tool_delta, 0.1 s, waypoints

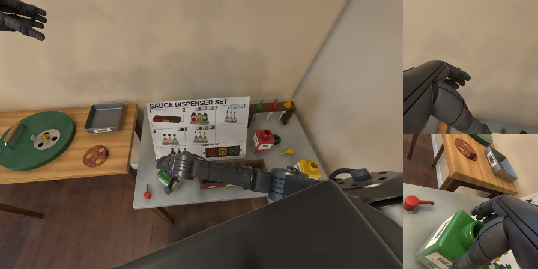R -134 657 258, 0 100 0, -80 0 60, 81, tips 13 -10 103, 18 89 104, 3 90 105, -11 90 102, -24 88 86. L -308 156 357, 73 58 35, 44 -2 -90, 81, tips 13 10 103, 18 -89 104, 3 -89 105, -11 -90 102, -24 -88 86. Base. Head -20 56. Camera 767, 0 83 56, 100 0 0

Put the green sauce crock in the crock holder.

R501501514499501501500t500500500i500500500m500500500r500500500l500500500 L500500500 B500500500 E503499
